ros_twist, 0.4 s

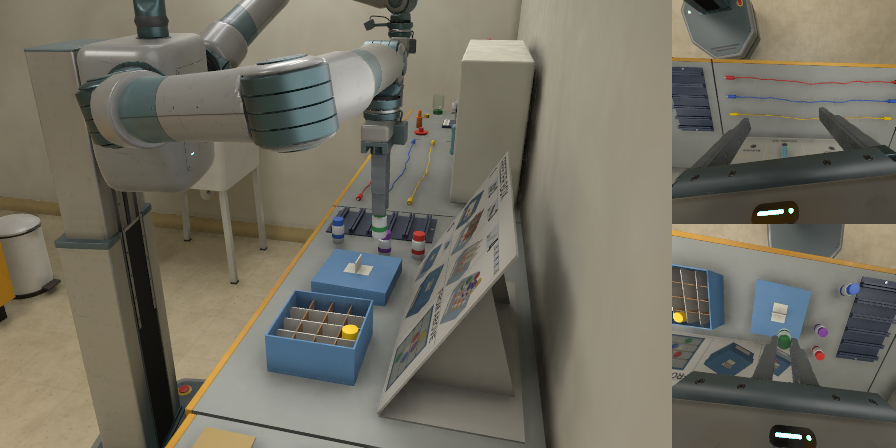R 520 -172 160, 1 0 -100, 18 98 1, 23. L 560 448 242, 0 0 -100, 0 100 0, 128. Base. Camera 520 -1123 539, -8 91 -40, 100 8 -1

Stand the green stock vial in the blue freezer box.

right_twist: {linear: {x: -0.136, y: -0.228, z: -0.001}, angular: {x: 0.00, y: 0.00, z: 0.00}}
right_gripper: {position: 0.017}
left_twist: {linear: {x: 0.000, y: -0.002, z: 0.001}, angular: {x: 0.00, y: 0.00, z: 0.00}}
left_gripper: {position: 0.128}
cmd_vel: {linear: {x: 0.000, y: 0.000}, angular: {z: 0.000}}
